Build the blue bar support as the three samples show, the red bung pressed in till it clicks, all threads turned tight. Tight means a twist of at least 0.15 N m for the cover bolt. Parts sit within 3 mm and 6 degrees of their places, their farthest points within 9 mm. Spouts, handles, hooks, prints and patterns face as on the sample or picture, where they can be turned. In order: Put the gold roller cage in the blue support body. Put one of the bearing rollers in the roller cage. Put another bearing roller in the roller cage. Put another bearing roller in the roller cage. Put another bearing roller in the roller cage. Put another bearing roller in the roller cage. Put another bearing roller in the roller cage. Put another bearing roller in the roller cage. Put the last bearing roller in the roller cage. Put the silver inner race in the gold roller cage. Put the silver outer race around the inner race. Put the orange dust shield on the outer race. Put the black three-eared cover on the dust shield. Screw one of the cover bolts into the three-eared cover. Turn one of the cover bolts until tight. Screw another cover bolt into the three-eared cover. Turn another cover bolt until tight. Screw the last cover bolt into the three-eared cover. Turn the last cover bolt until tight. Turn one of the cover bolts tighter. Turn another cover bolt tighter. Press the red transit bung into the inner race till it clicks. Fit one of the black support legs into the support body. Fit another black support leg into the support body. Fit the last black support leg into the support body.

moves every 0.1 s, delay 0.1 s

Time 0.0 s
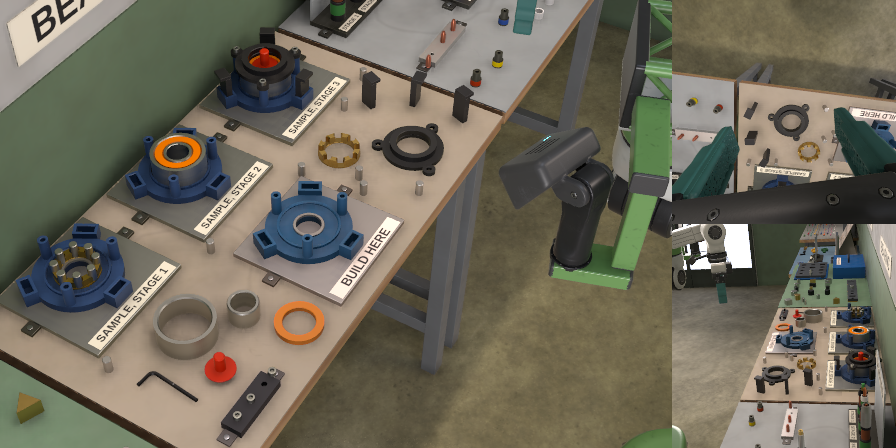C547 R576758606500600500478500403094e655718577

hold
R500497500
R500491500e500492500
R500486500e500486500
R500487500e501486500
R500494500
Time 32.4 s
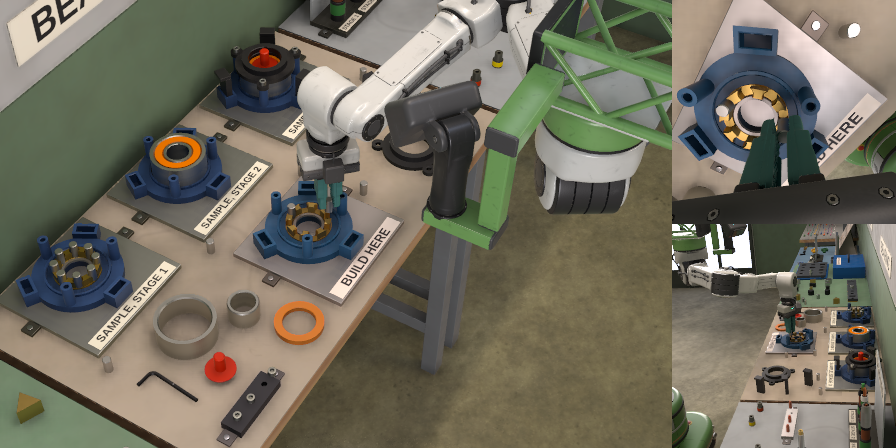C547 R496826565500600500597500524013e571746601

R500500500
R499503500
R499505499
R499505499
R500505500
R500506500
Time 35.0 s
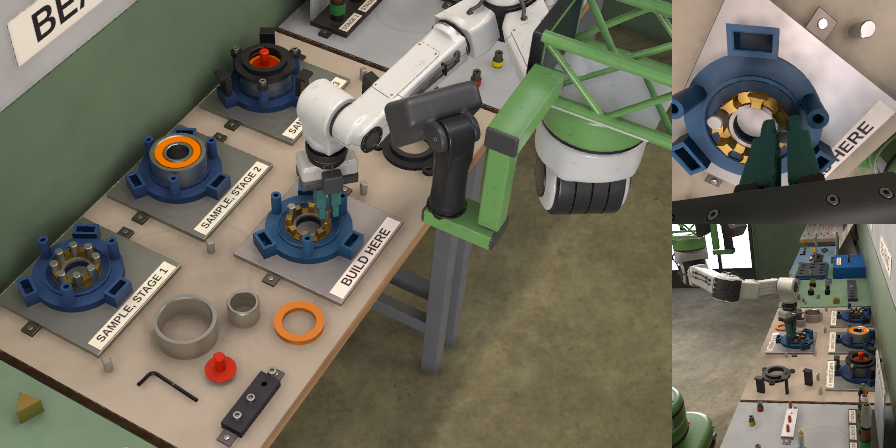C547 R496832565500600500597500524013e570751602

R501501500
R500501500
R500501500
hold
hold
R500500500
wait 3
R500500500500500500510
R500500500500500500507
hold
hold
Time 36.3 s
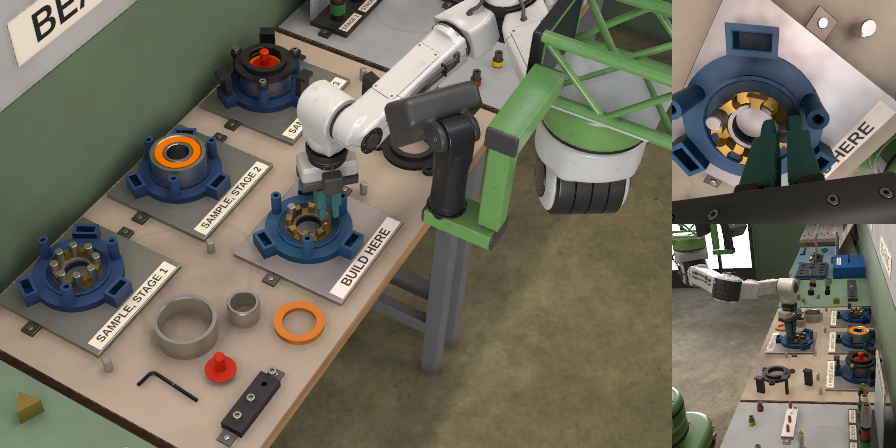C547 R496832565500600500597500524015e570751602

hold
hold
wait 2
R500495500
R500489499
R498479498
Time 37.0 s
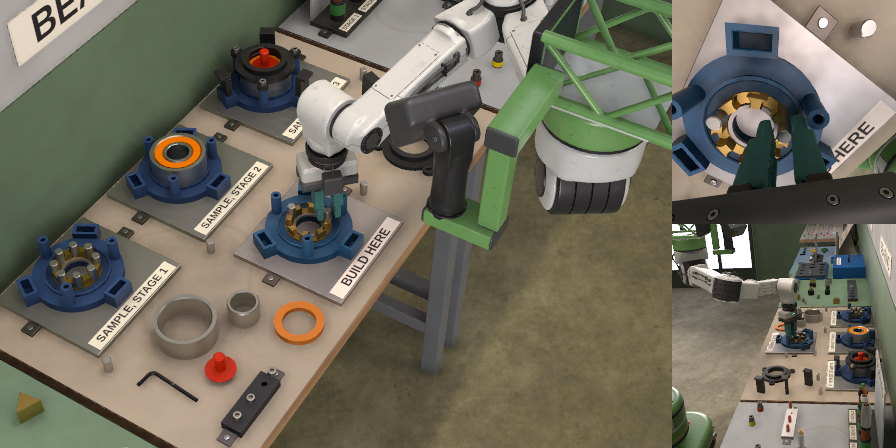C547 R496832565500600500597500524020e570751602

R494472494
R481473484500499500500
R469479473500498500505e461489491
R461486466500497500500e451493487
R460489465e450497484
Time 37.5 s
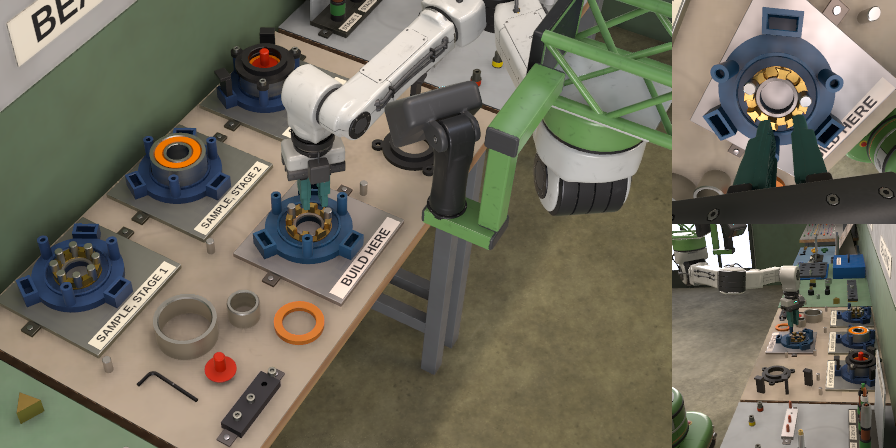C547 R488820558500600500597500526020e562744600

R459493465500498500500e452500482
R459495464500498501500e452500478
R459496464500498501500e453501475
R460496464500498500500e454503472
R460498465500497500500e458504471
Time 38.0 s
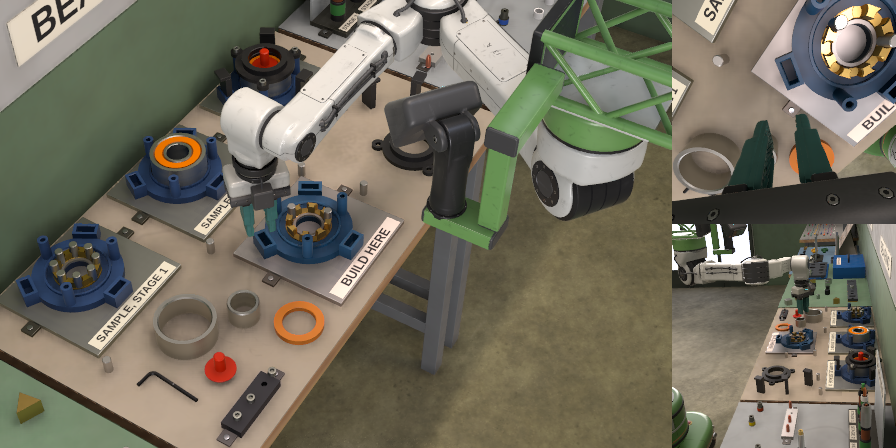C547 R466816540500600500596500529025e536744589

R459499465e458504467
R459499465500498501500e462504466
R459500464500498501500e462506462
R460502464500498500500e464507459
R459502464500498500500e468506457
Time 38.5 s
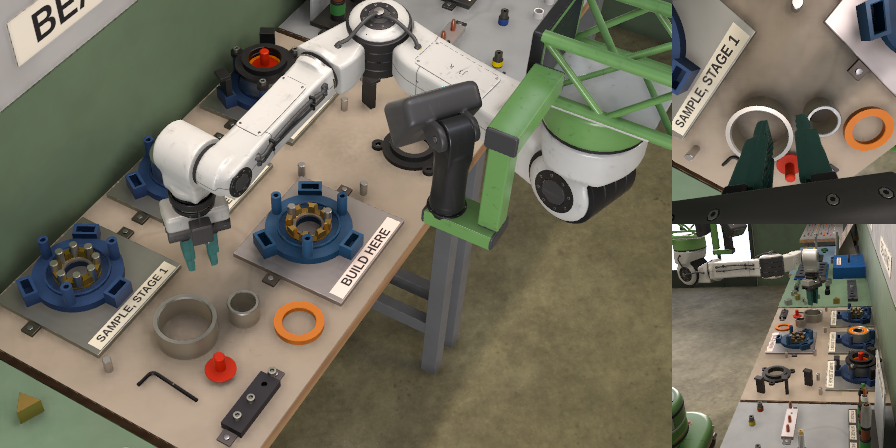C547 R447816523500600500594500533025e513746571

R459503465500498501500e468508453
R459504465500498501500e473508451
R460507465500497501500e474510446
R461509467e478512443
R466510471500498501500
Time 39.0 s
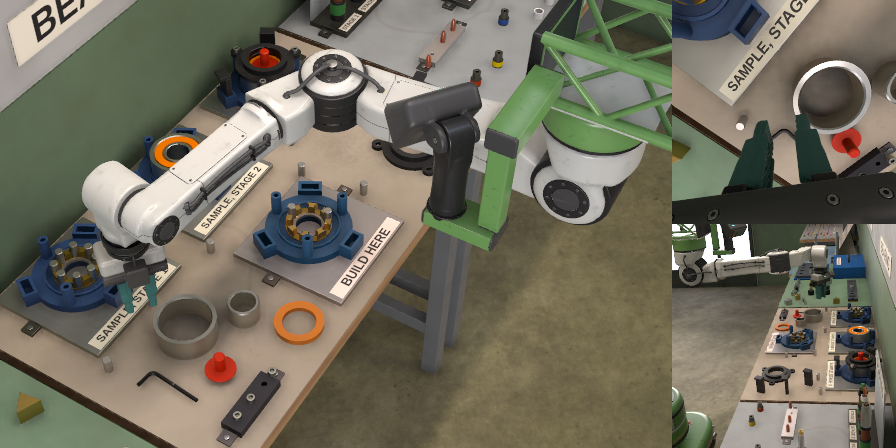C547 R423818502501600500593499537025e497751545

R472513477500498501500
R482513486500498501500
R491510494
R497505500
R499502500
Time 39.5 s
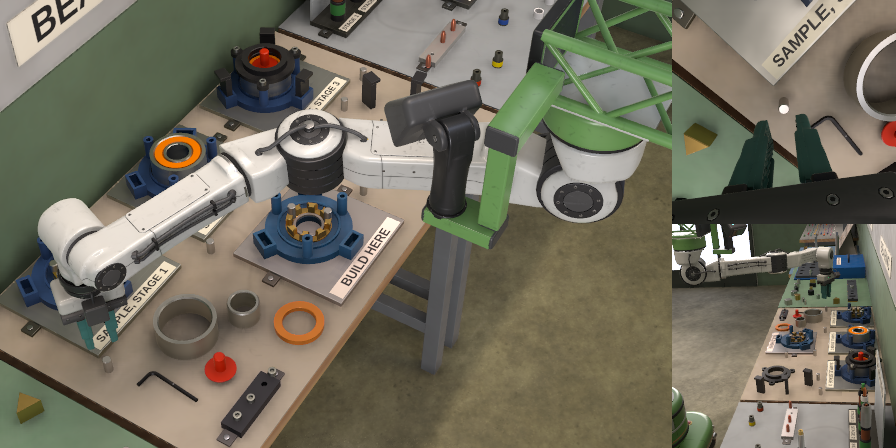C547 R411824491500600500592500540025e490757522

hold
R500500500500499500500
hold
hold
R500503500
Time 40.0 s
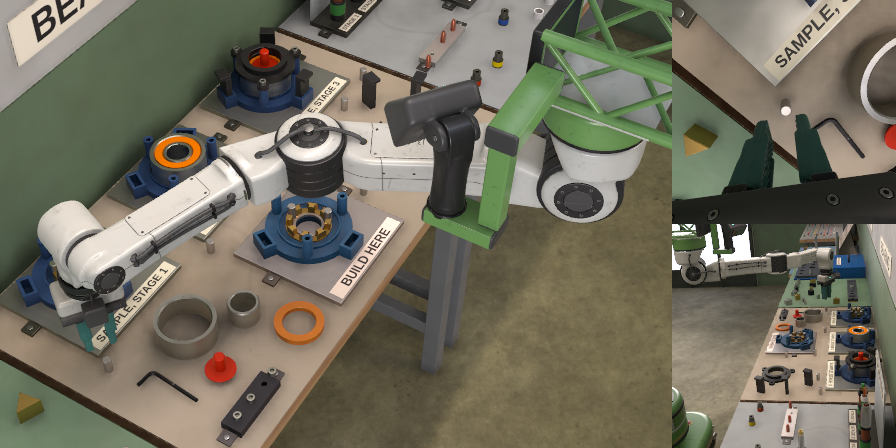C547 R410825491500600500591500541025e490757522

R501508500
R502515501
R502521501
R501524501
R501524500500500500485
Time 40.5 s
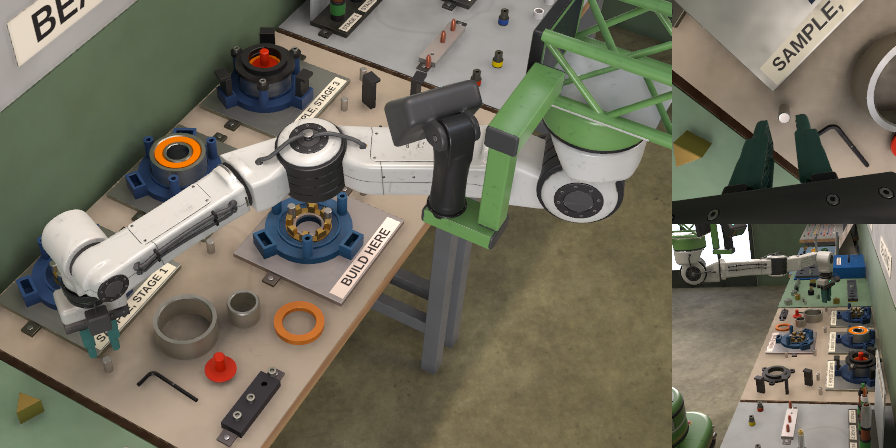C547 R411830492500600500591500541025e491761522

R500517500
R500511500e500503496
R500504500
R500501500
hold
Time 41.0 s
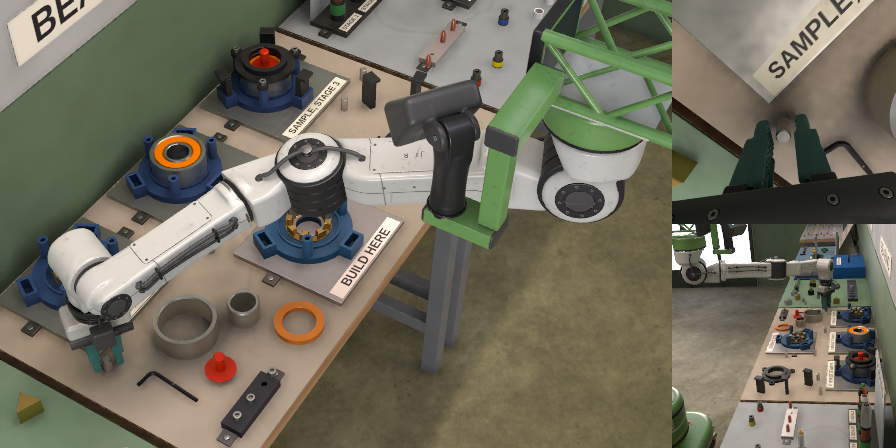C547 R411839492500600500591500541020e491765520

hold
hold
R500499500500500500496
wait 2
R500494500
R500487500
R500475500
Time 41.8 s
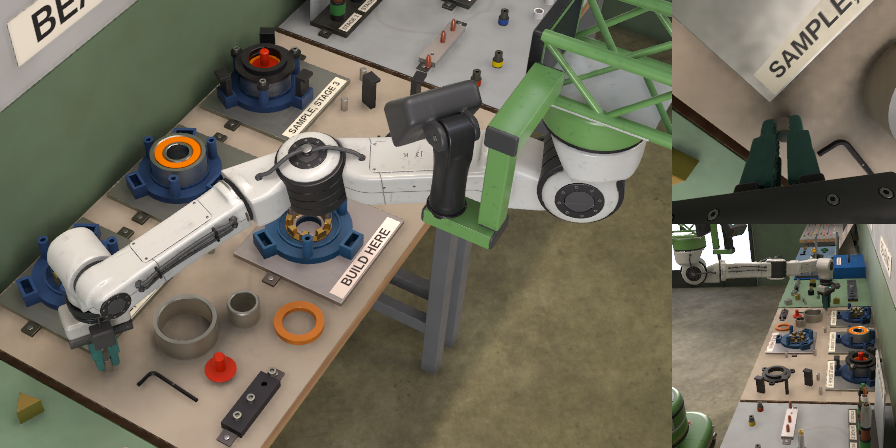C547 R411839492500600500591500541013e491764520

R502465501
R509459508500501500500e503475528
R517459517500502500500e506472541
R527468528500503499500e514475553
R535479535500503499500e521481560
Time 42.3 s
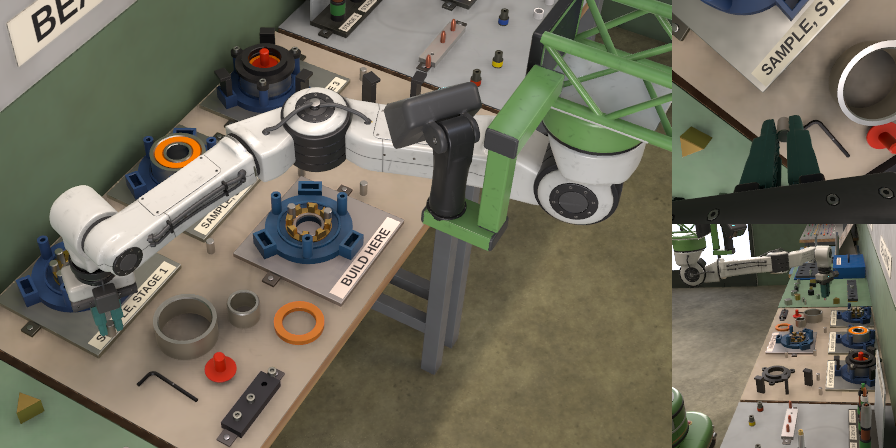C547 R415819497499600500592501539013e492754532

R540491540500503499500e524489560
R540494541e529491557
R540497540500502499500e532491552
R541500540500503499500
R540501540
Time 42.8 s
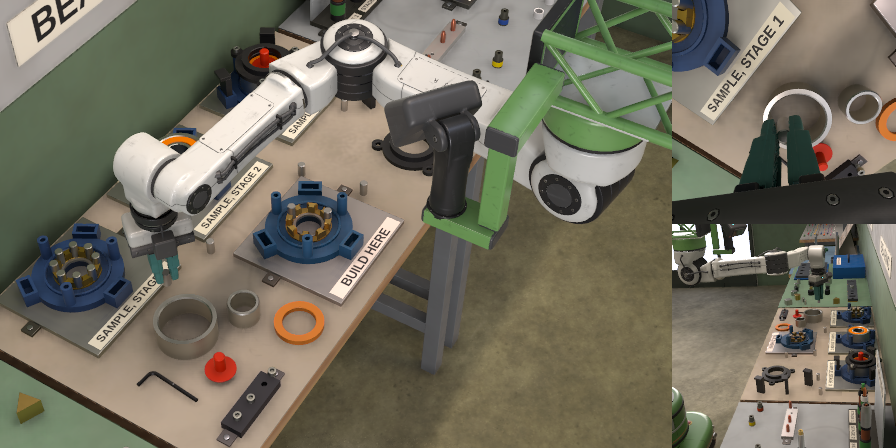C547 R434815515500600500593500535013e506746561

R540502541500502500500e538497542
R540504540500503500500e539496538
R540505540500503499500e541497535
R540507540500502499500e542500532
R539508540500502499500e543502529
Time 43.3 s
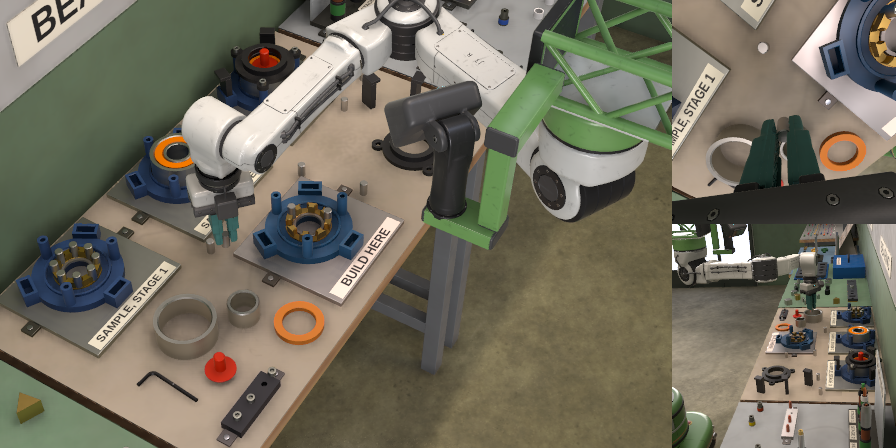C547 R457816538500600500595500530013e526745583

R539510539500503500500e546502527
R538513537500503500500e543503522
R533515533500502500500e539505518
R526517526500502499500
R516515516500502499500
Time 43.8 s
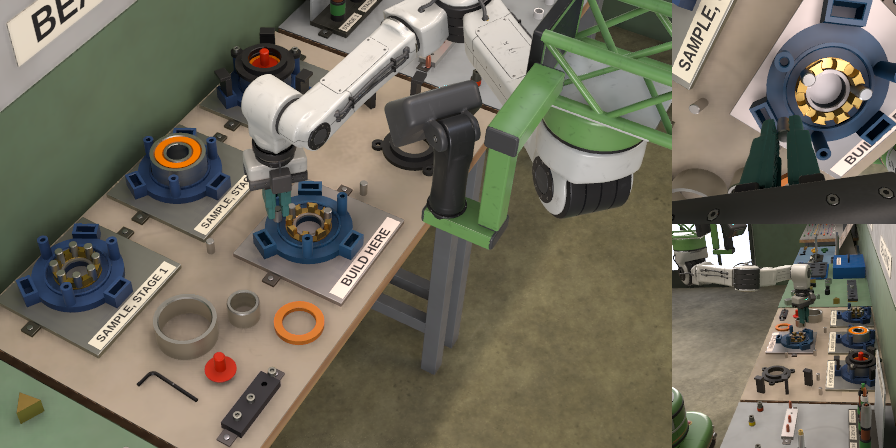C547 R476823557500600500596500526013e550746596

R508512508500502500500
R503506503
hold
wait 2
R500500499
R500503499
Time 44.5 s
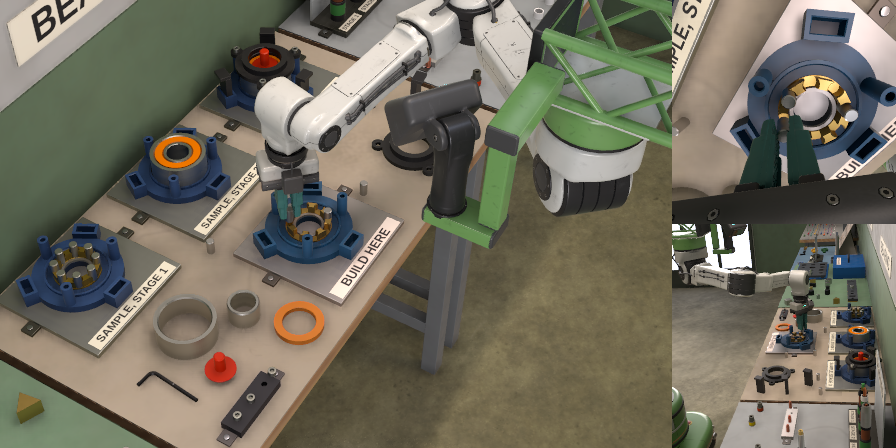C547 R480828561500600500597500524013e555750598

R500505499
R500505499
R500505499
R500505500
R500505500
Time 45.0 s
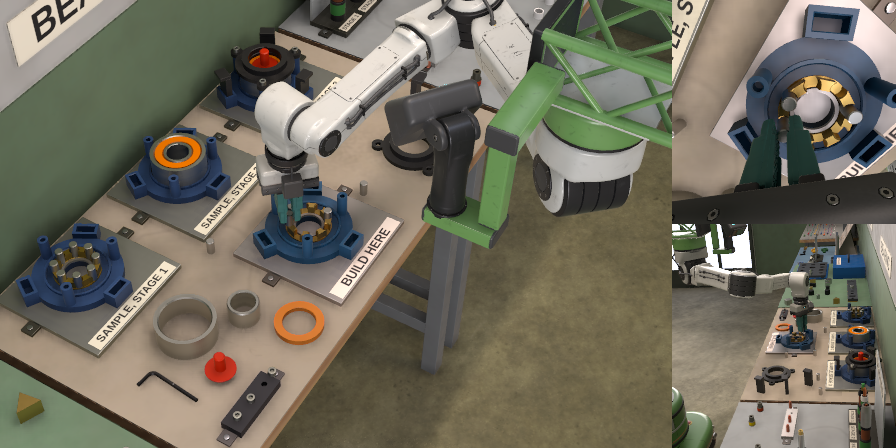C547 R480830560500600500597500524013e554751598

R500505500
R500506500
R500504500
R500502500
R500499500
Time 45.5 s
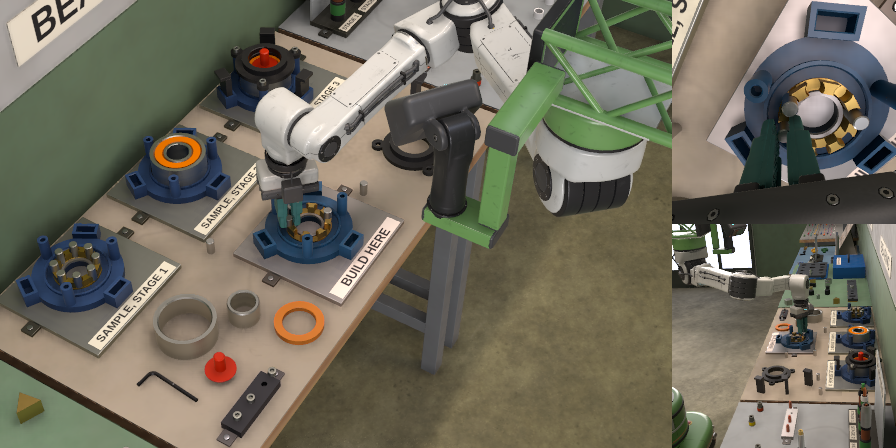C547 R480832560500600500597500524013e554753598

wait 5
R501500500
R500501500
R500501500
R500502500
hold
hold
R500500500
hold
hold
hold
R500500500500500500510
R500500500500500500507
hold
hold
hold
hold
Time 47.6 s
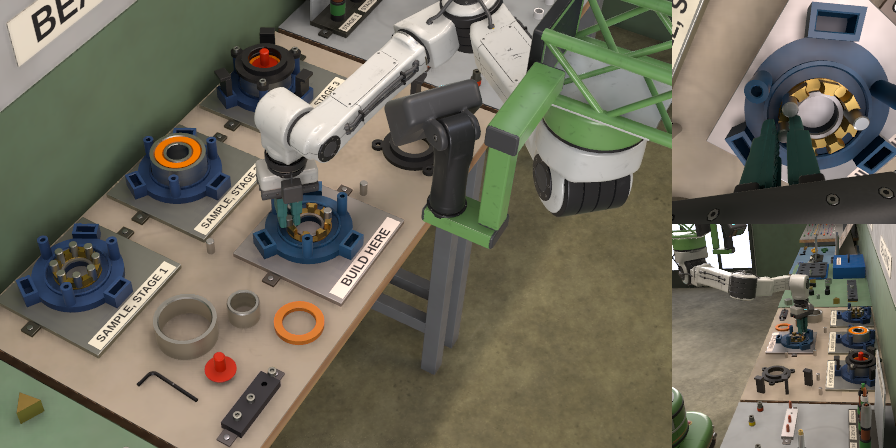C547 R479832560500600500597500524013e554753598

hold
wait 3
R500495500
R501489500
R505479503500498500500
R511472508500496500505
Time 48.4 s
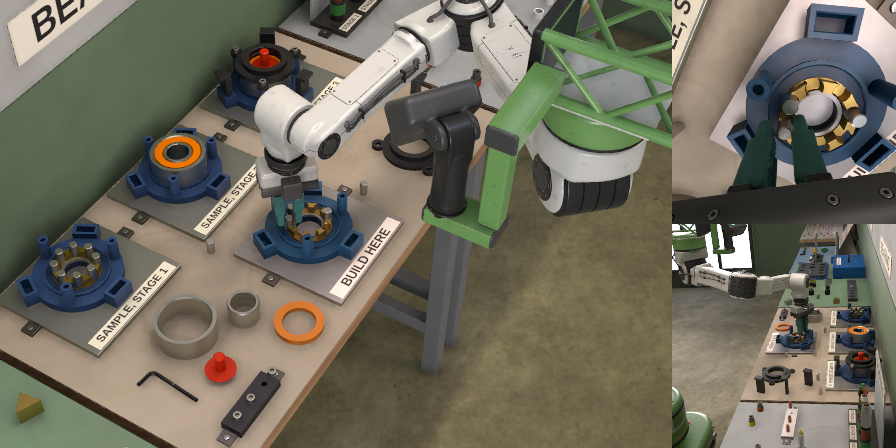C547 R480830560500600500597500524020e555752598

R523473519500494500500
R534480529500492500500e542483508
R540489534500491500500e549486507
R542498535500491499500e550493505
R542508535500491499500e550501503
